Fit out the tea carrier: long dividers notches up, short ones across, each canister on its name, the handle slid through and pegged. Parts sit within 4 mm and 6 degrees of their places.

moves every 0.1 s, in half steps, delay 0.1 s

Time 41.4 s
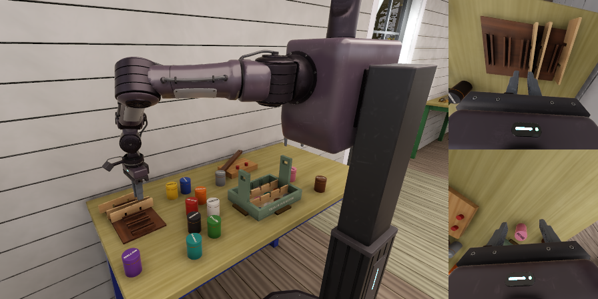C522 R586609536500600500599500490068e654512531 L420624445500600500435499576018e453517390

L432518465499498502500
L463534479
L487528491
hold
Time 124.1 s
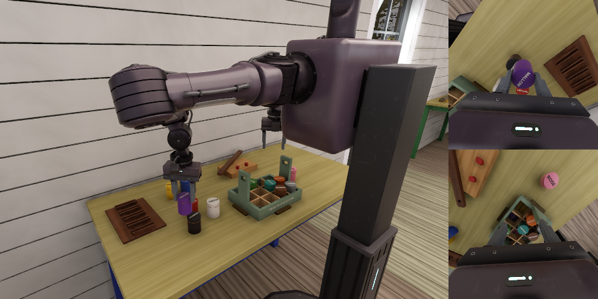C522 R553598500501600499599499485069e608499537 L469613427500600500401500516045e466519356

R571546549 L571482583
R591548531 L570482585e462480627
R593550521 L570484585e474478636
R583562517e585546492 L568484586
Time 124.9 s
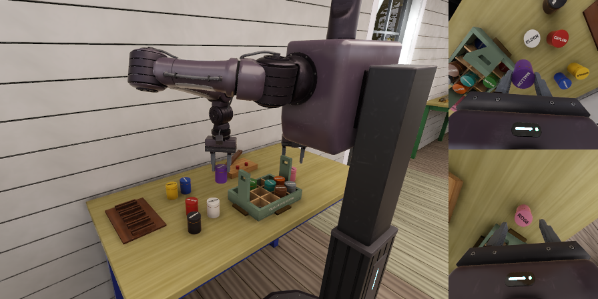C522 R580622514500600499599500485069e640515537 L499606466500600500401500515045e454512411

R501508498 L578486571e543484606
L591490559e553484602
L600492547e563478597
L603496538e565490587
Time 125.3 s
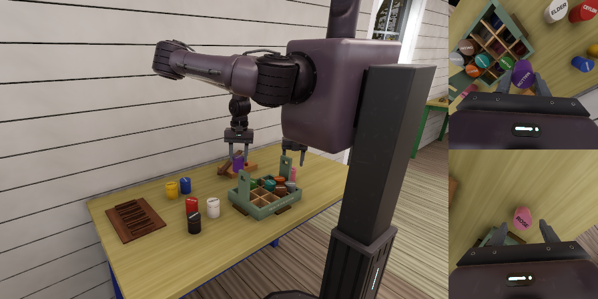C522 R580625514500600500599500485069e639517537 L518603481500600500401500515045e463507436

L600506530e565508576
L584538522e560530566
L561568513e553546552
Re501504498 L532574506e528552528
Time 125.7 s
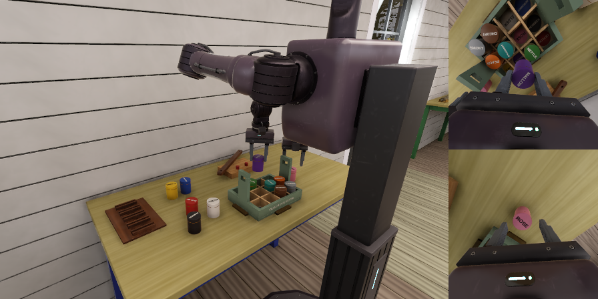C522 R580624514500600500599500485069e639517537 L538608487500600500401500515045e478508454

L509562499e509550510
L499534497e500530500
L499510497e500508500
Le500500500
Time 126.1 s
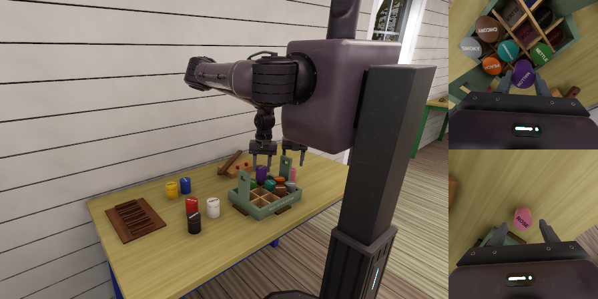C522 R580624514500600500599500485069e640518537 L540619488500600500401500515045e482518458

hold
hold
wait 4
R499500497 L498500495
hold
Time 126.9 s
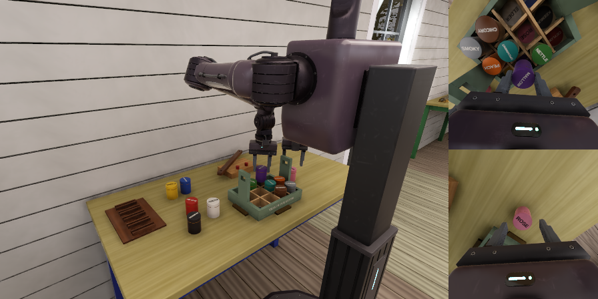C522 R580624514500600500599500485069e640518537 L540619488500600500401500516045e482517458

R499500497
hold
hold
L501506498
L500514500
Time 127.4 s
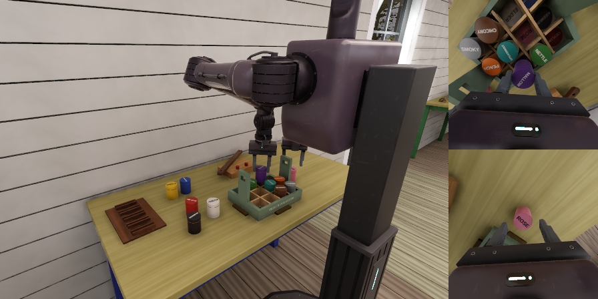C522 R580624514500600500599500485069e639518537 L540619488500600500401500516045e481517458

L500518500
L501520498
L501526498
L501530498
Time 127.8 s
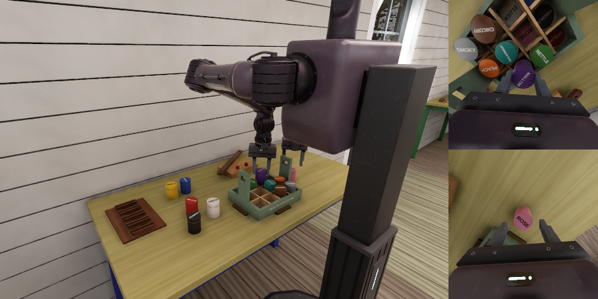C522 R580624514500600500599500485069e639518537 L540623488500600500401500516045e482520458

L499532497
L499530497
L501518498
hold
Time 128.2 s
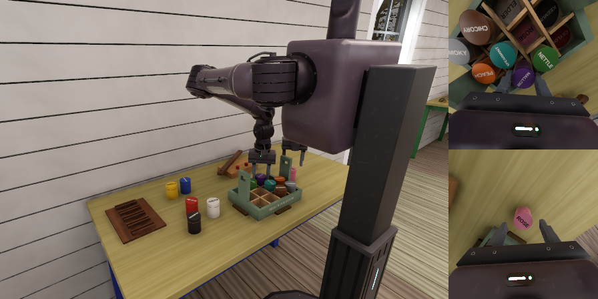C522 R580624514500600500599500485069e639518537 L540630488500600500401500516045e483524458

hold
L501500498500500500510
L499500497500500500508
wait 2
L501500498
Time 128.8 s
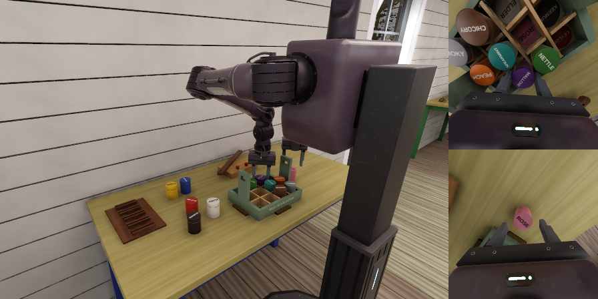C522 R580624514500600500599500485069e639518537 L540630488500600500401500516053e483525458

hold
L501496498
L499472497
L490448494
L456454485497510501500e466458476
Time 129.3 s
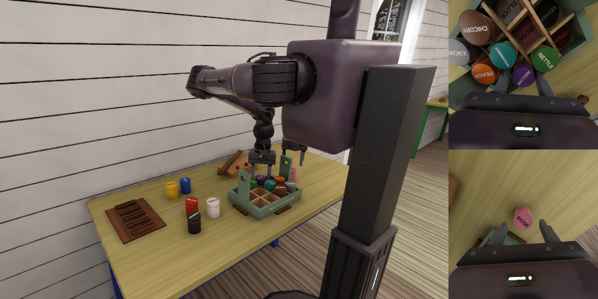C522 R580624514500600500599500485069e639518537 L540628488500600500401500516053e483523458

L421472476497520501514e450458457
L406488470497524501500e442466445
L401496466497524503500e447474443
L406498455495524502500e449476438
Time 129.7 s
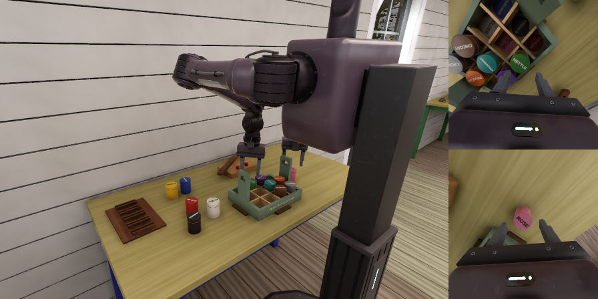C522 R580624514500600500599500485069e639517537 L525620483499600499404499528057e472515449

L412498445495526502500e451476432
L423498434497526503500e459476433
L431498424497526503500e456494419
L435498417497524503500e457512406
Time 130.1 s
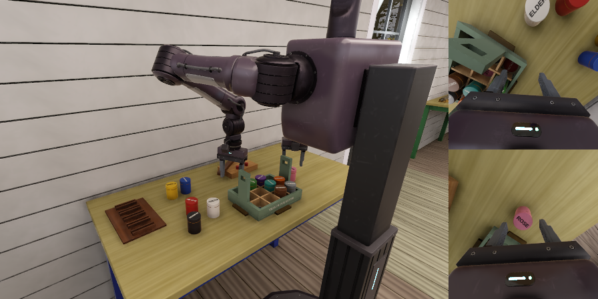C522 R580625514500600500599500485069e639517537 L506620472497600496411499546067e462509434

L439500412495524502500e462524398
L442500411494524504500
L444498412496524505500
L443496414497526503500e488512382
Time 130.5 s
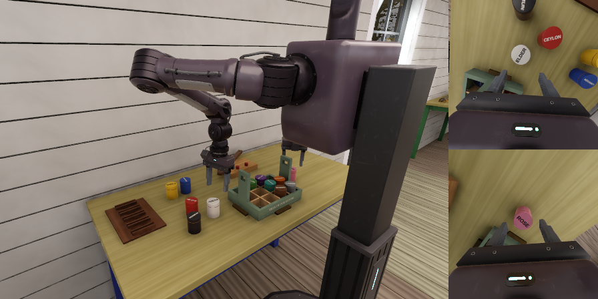C522 R580624514500600500599500485069e640518537 L492620453494600493421499562067e454512412

L443500414497526503500e498518371
L443502414497524503500e513522366
L446504417495522502500
L463520441497516503500
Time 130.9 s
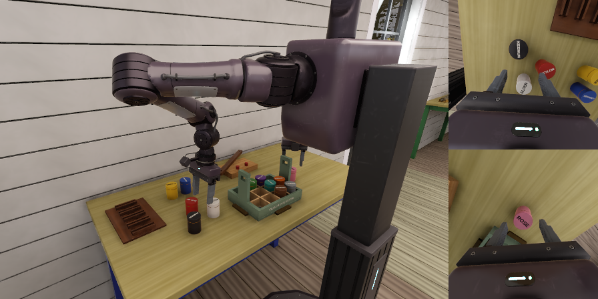C522 R580624514500600500599500485069e639518537 L479619434490599493435499576067e454515383

L480534469499508502500
L492526488e504510491
L499510497499502502500e501508498
hold
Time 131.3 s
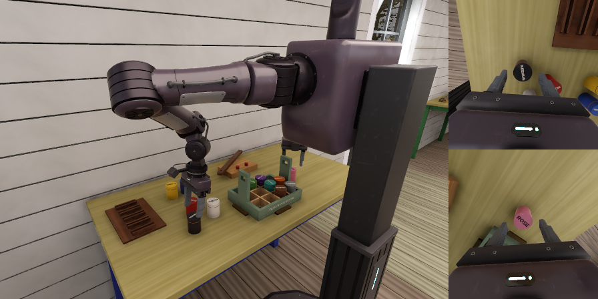C522 R580624514500600500599500485069e639518537 L474624425489599492441500580067e458518372

hold
hold
hold
hold
hold
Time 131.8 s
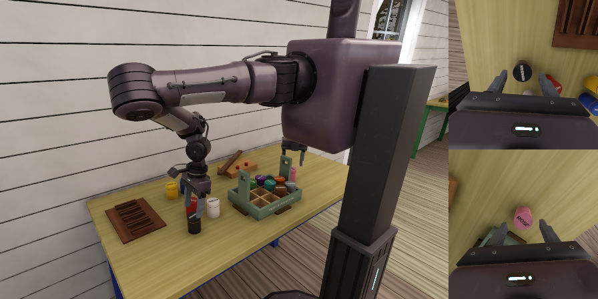C522 R580624514500600500599500485069e639517537 L474624425488599492441500581067e458519372

hold
hold
L502500501
hold
L502500501
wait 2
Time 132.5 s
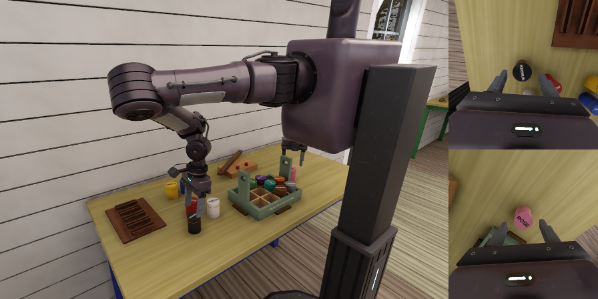C522 R580624514500600500599500485069e639517537 L474624426488599492441500581067e457519372

L501516496501500498500
L502532494e501514503
L502538494
L501536498
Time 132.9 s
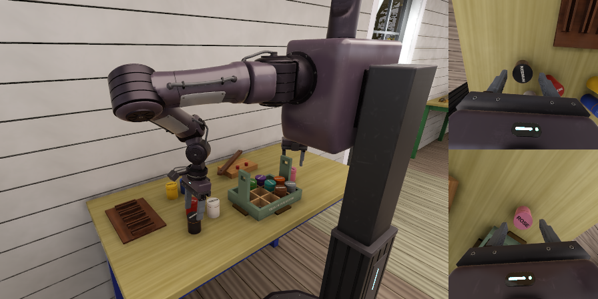C522 R580624514500600500599500485069e639518537 L474628425489599492441500581067e457520372

L501522498
hold
hold
L502500501500498500474
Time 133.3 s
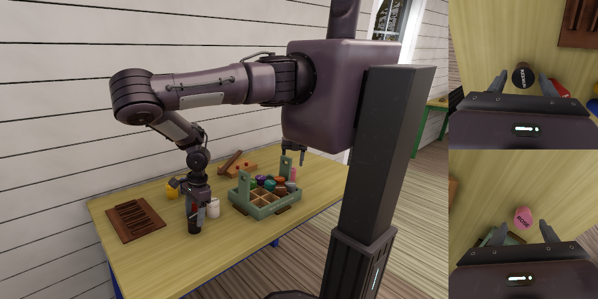C522 R580624514500600500599500485069e639518537 L474633425489599492441500581067e457522374

hold
hold
hold
hold
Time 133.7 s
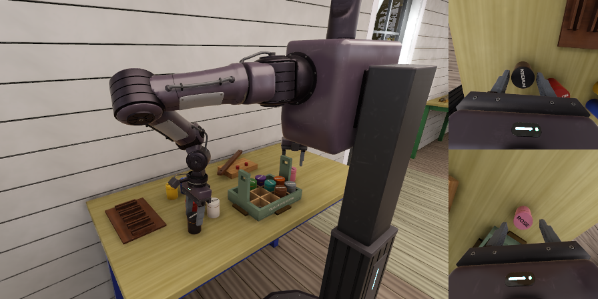C522 R580624514500600500599500485069e639518537 L474633425489599492440500580050e457522375

L501500498
L501494498
L501468498500500500494
L503438499
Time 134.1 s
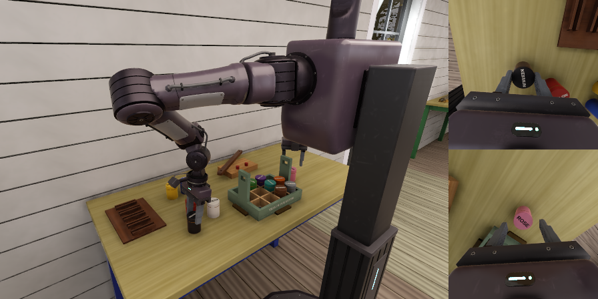C522 R580624514500600500599500485069e639518537 L474631425489599492440500580045e457522374

L507414505
L511404515
L527422540
L542450570e468474606
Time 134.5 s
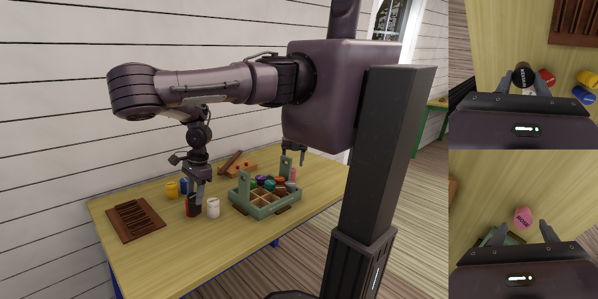C522 R580624514500600500599500485069e639518537 L476613428489599492440500580045e459518369

L552476588e470460645
L554492594e486458653
L557498592e506458652
L557498591e521470641
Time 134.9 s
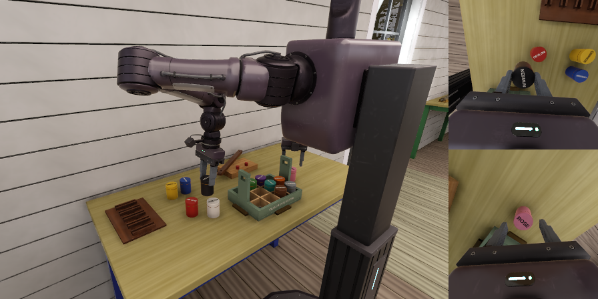C522 R580625514500600500599500485069e639518537 L486608448489599491440500580045e453511397

L558500593e533476631
L558502593e545478622
L557500592502502501500e547488606
L561500588e553492595
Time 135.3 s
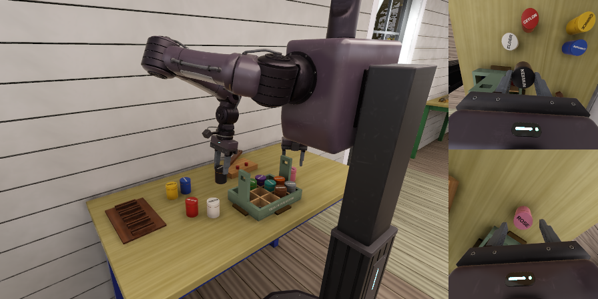C522 R580624514500600500599500485069e639517537 L499608469489599491440500580045e459505427

L571500560e559486585
L581498525e552490565
L572500468e526504532
L558504422e502510505
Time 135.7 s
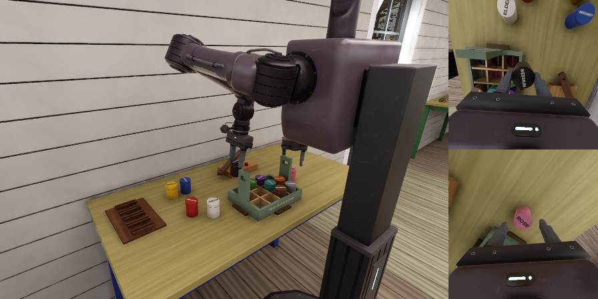C522 R580625514500600500599500485069e639517537 L515608479489599492441500581045e471502446

L547518407e500518504
L539534416
L527548446498500499500
L511552476
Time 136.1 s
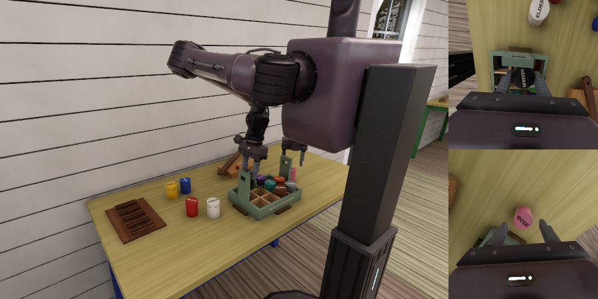C522 R580624514500600500599500485069e639517537 L525613461489599492441500581045e472507448

L503532493
L501510496
L501500498
hold
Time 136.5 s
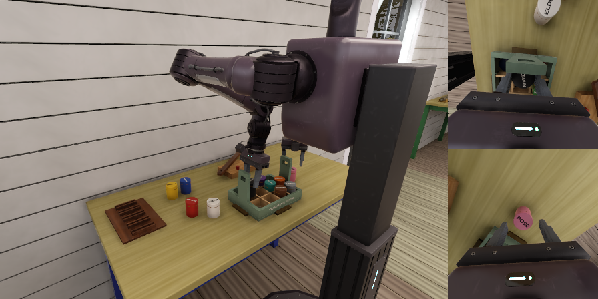C522 R580624514500600500599500485069e639517537 L525619460489599492441500581045e473512450

hold
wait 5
L500500496
hold
hold
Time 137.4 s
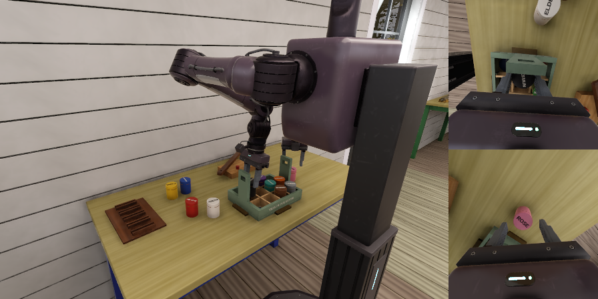C522 R580624514500600500599500485069e639517537 L525619460489599492441500581045e473512450

hold
L500508500
L502514501
L501518498
L501520498
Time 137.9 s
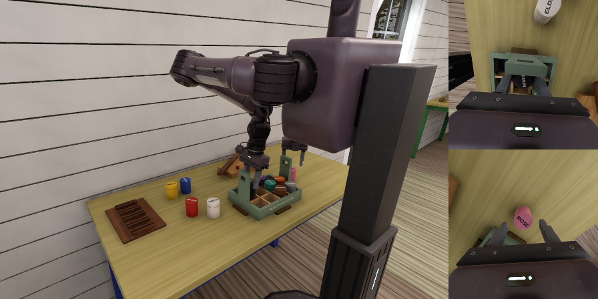C522 R580624514500600500599500485069e639517537 L525620460489599492441500581045e473513450

L501526498
L501532498
L501534498
L501530498
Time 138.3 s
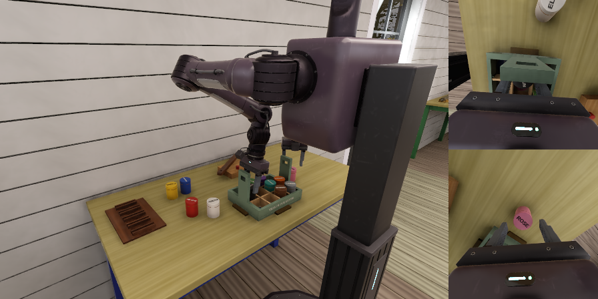C522 R580624514500600500599500485069e639517537 L525626460489599491441500581045e474517451

L501516498
L501504498
hold
hold
L501500498500500500510
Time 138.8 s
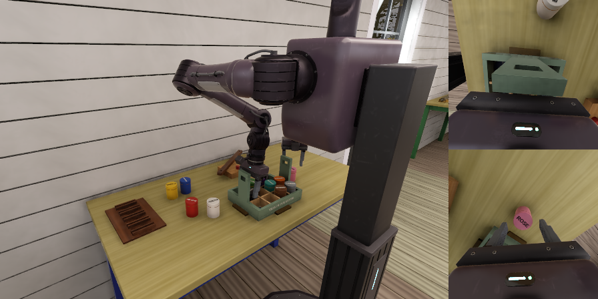C522 R580624514500600500599500485069e639517537 L525630460489599492441500581045e474520451

L501500498500500500508
hold
hold
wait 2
L499486497e497482501
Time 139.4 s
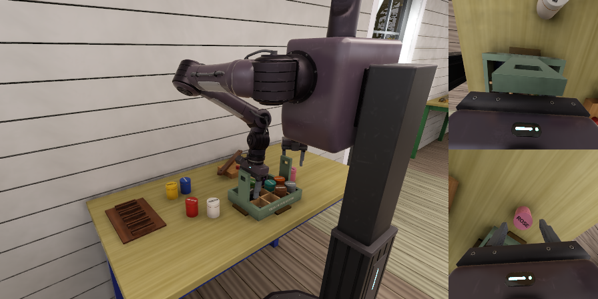C522 R580624514500600500599500485069e639517537 L525630460489599491441500581053e474520451

L498460499
L492440510502496501514
L477436527503488499500
L457452546503480499500
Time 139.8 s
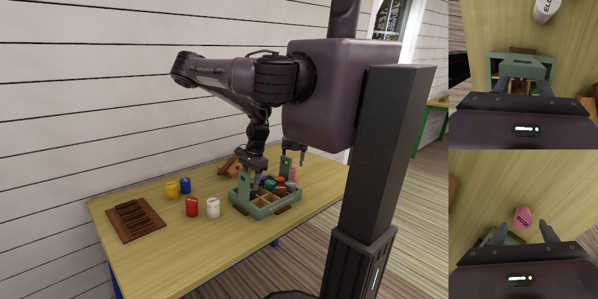C522 R580624514500600500599500485069e639517537 L524620462489599492439499579053e473514450

L443476559503472497500
L431492551506468496500
L423498528506466496500e463490445
L419498499505466498500
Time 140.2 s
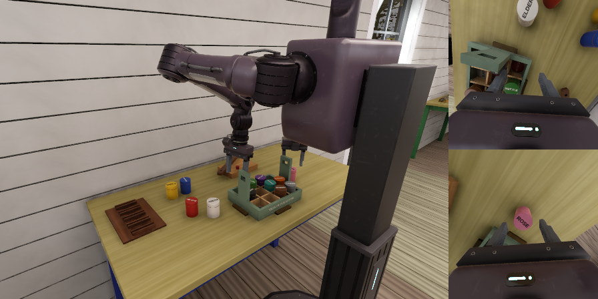C522 R580624514500600500599500485069e639517537 L510615473493600493423499564067e466509441

L416498468505468498500
L419498449505468498500
L420498441505470498500
L420498439505470498500e470516377
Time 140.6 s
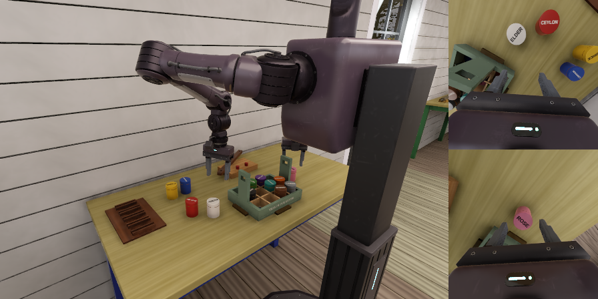C522 R580624514500600500599500485069e639517537 L492615466497600496410499543067e457508421

L421498438505470498500e483520378
L426508442505472498500e494528386
L436526450505474498500e502532406
L452542462503480499500e503526448
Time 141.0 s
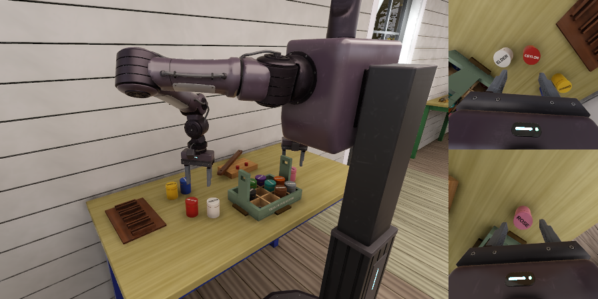C522 R580625514500600500599500485069e639517537 L475616452500600499402500522067e453512394

L474548479500490500500
L492538493
L501518498
L503504499
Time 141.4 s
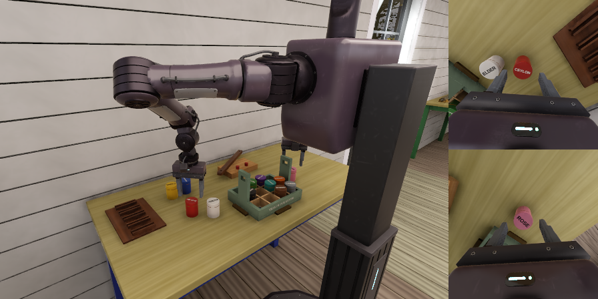C522 R580624514500600500599500485069e639517537 L470625449500600500401500515067e453516388

hold
hold
hold
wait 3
L501514496
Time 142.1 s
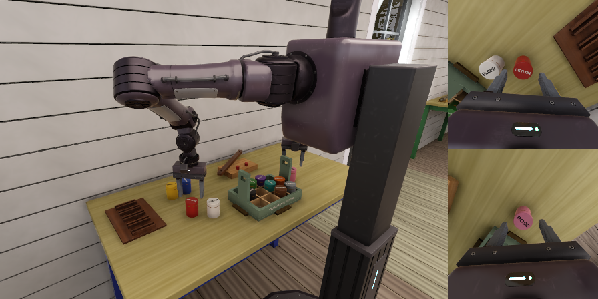C522 R580624514500600500599500485069e639517537 L470625449500600500401500515067e453516388

L501530496
L501538496e499526502
L501536498e500526504
L501522496
